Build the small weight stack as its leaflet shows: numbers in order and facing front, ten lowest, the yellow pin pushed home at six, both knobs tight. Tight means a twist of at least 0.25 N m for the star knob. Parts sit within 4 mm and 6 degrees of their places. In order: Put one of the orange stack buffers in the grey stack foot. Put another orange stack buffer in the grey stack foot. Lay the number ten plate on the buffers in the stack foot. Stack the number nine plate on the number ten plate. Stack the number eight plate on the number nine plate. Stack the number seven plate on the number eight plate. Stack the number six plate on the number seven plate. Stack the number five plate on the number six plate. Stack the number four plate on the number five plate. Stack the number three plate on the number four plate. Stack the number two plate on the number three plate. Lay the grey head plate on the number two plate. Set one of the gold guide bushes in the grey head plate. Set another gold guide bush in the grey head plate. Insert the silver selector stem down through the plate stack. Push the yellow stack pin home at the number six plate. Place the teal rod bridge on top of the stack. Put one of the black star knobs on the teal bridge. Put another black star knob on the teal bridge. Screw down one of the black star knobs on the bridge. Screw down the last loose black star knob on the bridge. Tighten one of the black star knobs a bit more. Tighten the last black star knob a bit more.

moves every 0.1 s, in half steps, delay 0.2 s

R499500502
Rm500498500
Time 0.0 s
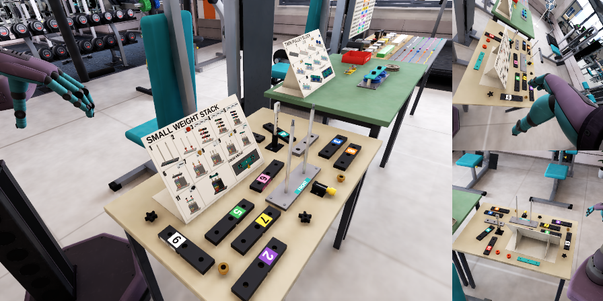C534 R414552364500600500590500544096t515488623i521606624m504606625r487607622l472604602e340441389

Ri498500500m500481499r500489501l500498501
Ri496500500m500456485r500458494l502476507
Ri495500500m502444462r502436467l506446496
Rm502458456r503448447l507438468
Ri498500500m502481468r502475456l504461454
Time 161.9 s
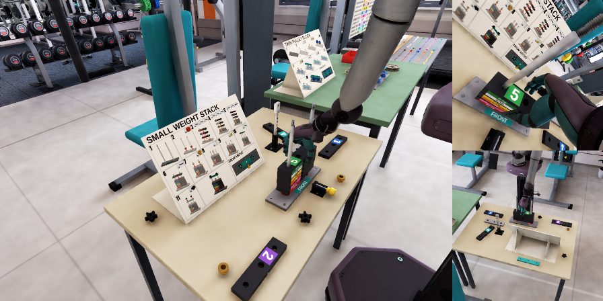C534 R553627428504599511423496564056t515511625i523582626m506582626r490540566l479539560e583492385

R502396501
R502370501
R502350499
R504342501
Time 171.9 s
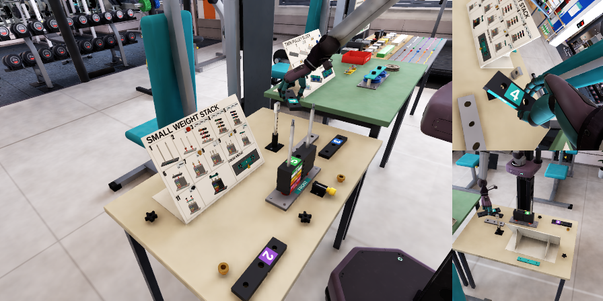C534 R562603500497599511400496508040t516519625i524574625m507574625r490542556l478542551e646488468

R555410389500552500500e512388379
R556414385500552500500e502396361
R558418385499552498500e489402341
R553424394501548498500e481412326
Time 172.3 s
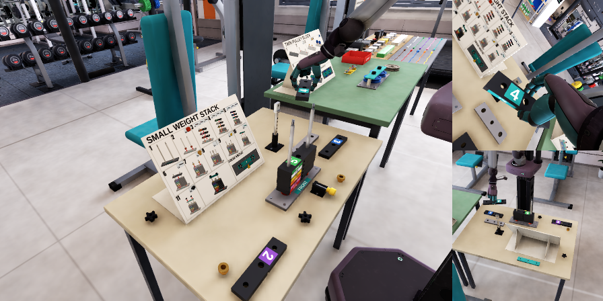C534 R571588482500599511407496538040t516519625i524574625m507574625r490542556l478542551e650468449

R545432407500542500500e477430327
R534448431500532500500e485454356
R524462453500522500500e492474398
R515478475498512499500t502542484r500501500e497490443
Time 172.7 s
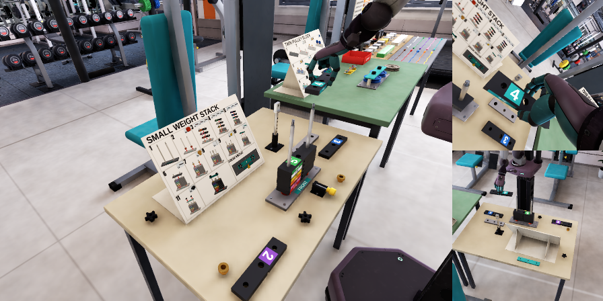C534 R579577466503599511420496560040t516519625i524574625m507573625r490542556l478542551e648455422

R507488490e499498475
Re498502491
hold
hold
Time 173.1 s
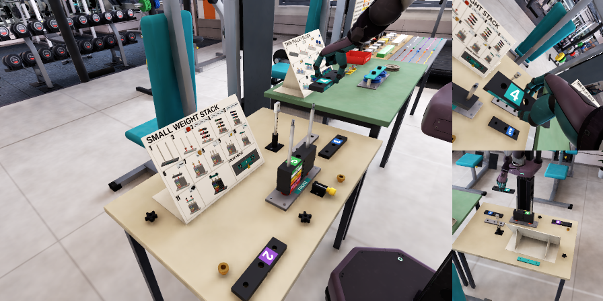C534 R580574463504599510424497564040t515519625i524573625m507574625r490543556l478542551e648454415

hold
hold
R504496499
R506498500
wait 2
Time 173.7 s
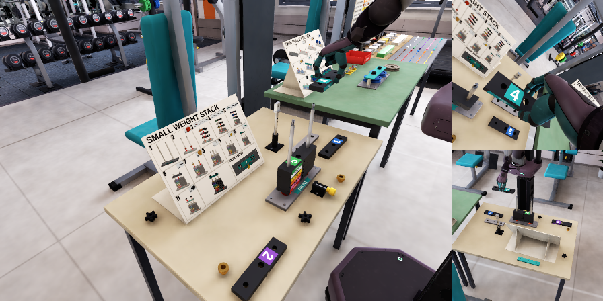C534 R580574463504599510424497564040t515519625i524573625m507574625r490543556l478542551e648454415

hold
hold
B499506500
R504496499 B496518500
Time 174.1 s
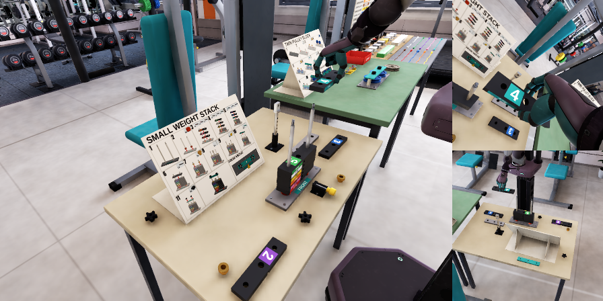C534 R580575463504599510423497564040t515519625i524573625m507574625r490543556l478542551e648454415

R501496496502500501500 B493533500
B491545501
B489554501
B488558500
